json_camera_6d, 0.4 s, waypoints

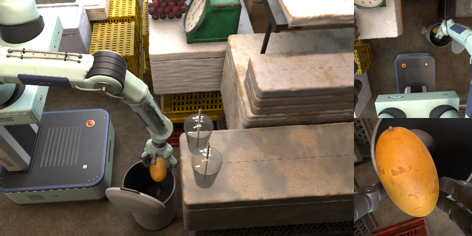R -80 206 1340, -6 62 78, -94 -29 16, 71, tips 0 -48 176, 15 44 178, -15 46 178. L -141 -471 814, 2 58 81, 6 81 -58, 152, tips 0 92 177, 15 -91 178, -15 -91 178. Camera 1649, -2 -58 -81
{"right": {"position": [-0.080, 0.206, 1.340], "rotation": [-0.324, 0.729, -0.603, -0.944, -0.287, 0.160], "gripper": 0.071, "thumb": [0.000, -0.048, 0.176], "index": [0.015, 0.044, 0.178], "middle": [-0.015, 0.046, 0.178]}, "left": {"position": [-0.141, -0.471, 0.814], "rotation": [0.998, -0.059, 0.015, 0.057, 0.810, -0.584], "gripper": 0.152, "thumb": [0.000, 0.092, 0.177], "index": [0.015, -0.091, 0.178], "middle": [-0.015, -0.091, 0.178]}}

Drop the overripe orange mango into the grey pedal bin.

{"right": {"position": [-0.119, 0.279, 1.395], "rotation": [-0.324, 0.706, -0.630, -0.943, -0.295, 0.154], "gripper": 0.056, "thumb": [0.000, -0.030, 0.173], "index": [0.015, 0.027, 0.175], "middle": [-0.015, 0.034, 0.176]}, "left": {"position": [-0.141, -0.471, 0.814], "rotation": [0.998, -0.060, 0.015, 0.058, 0.809, -0.584], "gripper": 0.152, "thumb": [0.000, 0.092, 0.177], "index": [0.015, -0.091, 0.178], "middle": [-0.015, -0.091, 0.178]}}
